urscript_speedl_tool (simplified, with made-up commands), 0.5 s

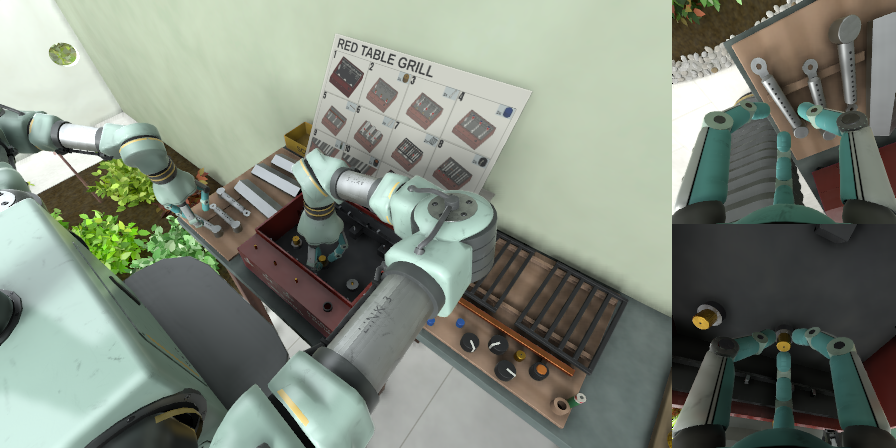R -74 635 434, -6 100 -7, 61 -2 -80, 23, tips 0 -19 147, 17 10 147, -18 10 147. L -401 622 574, 7 99 10, 57 -12 81, 38, tips 0 27 147, 23 -13 146, -23 -13 146. Base. Camera 676, -5 77 64, 100 7 0

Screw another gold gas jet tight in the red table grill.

right: speedl(in_tool([-0.001, 0.000, 0.000, 0.01, 0.00, -1.94]), a=5)
right: rq_move(213)
right: set_thumb([0.000, 0.000, 0.000])
right: set_index([0.000, 0.000, 0.000])
right: set_middle([0.000, 0.000, 0.000])
left: speedl(in_tool([0.000, 0.000, 0.000, 0.00, 0.00, 0.00]), a=5)
left: rq_move(187)
left: set_thumb([0.000, 0.000, 0.000])
left: set_index([0.000, 0.000, 0.000])
left: set_middle([0.000, 0.000, 0.000])
set_base([0.000, 0.000, 0.000])
